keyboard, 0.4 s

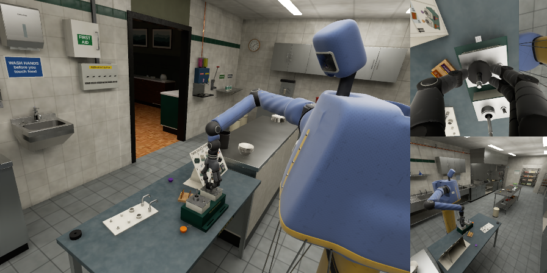R 92 751 1234, 0 100 0, 67 0 -74, 44, tips 0 -33 176, 15 33 178, -15 34 178. Base. Camera 921, 3 34 94, 100 -8 0

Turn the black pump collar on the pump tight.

> d1 w1 e42 x15
